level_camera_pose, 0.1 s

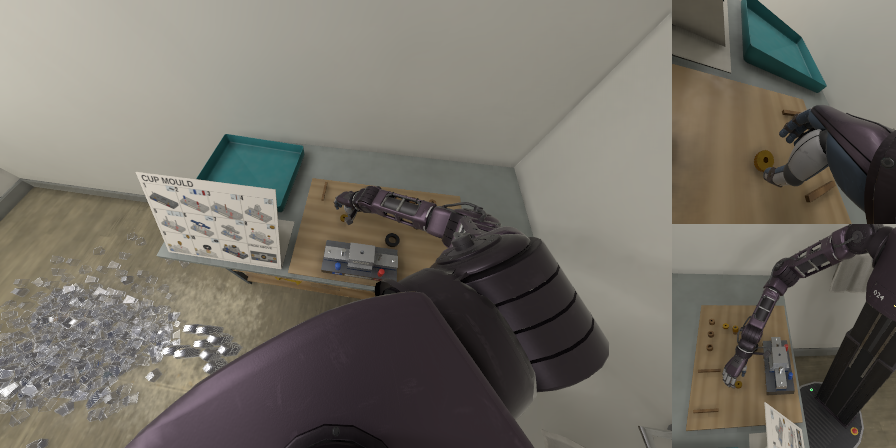R 27 706 425, -1 100 -1, -64 0 77, 46, tips 12 10 105, 18 69 106, 3 69 105, -10 70 102, -23 71 92. Base. Head -28 62. Camera 769, 0 88 47, 100 0 0
R507677356499600499436500577046t500500500i500500500m500500500r500500500l500500500 B500500500 E500500

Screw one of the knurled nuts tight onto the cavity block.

R507679356500600500434500575046i500501500
